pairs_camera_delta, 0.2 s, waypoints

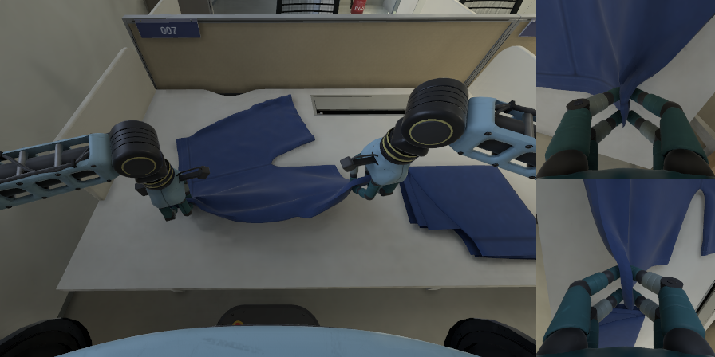R 209 11 488, -3 43 90, -21 -88 41, 0, tips 19 -9 129, 19 7 128, -19 8 129, -19 -7 129. L -210 63 534, -3 49 87, 30 84 -46, 1, tips 18 9 129, 19 -9 128, -19 -8 128, -19 8 129. Base. Head 0 55. Camera 1309, 0 -57 -82

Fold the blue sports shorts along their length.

R: position x=-3 y=-28 z=-8 rotation rx=+1.3 ry=-1.1 rz=-0.9 thumb thumb_x=+0 thumb_y=+24 thumb_z=-15 index index_x=+0 index_y=-33 index_z=-25 middle middle_x=+0 middle_y=-35 middle_z=-27 ring ring_x=+0 ring_y=+35 ring_z=-28 | L: position x=-3 y=-14 z=-4 rotation rx=+0.1 ry=-0.1 rz=+0.0 grip=-1 thumb thumb_x=+0 thumb_y=-24 thumb_z=-16 index index_x=+0 index_y=+34 index_z=-25 middle middle_x=+0 middle_y=+33 middle_z=-26 ring ring_x=+0 ring_y=-34 ring_z=-26 | base forward=+0 left=+0 turn_left=+0.0 | head pan=+0.0 tilt=-0.1
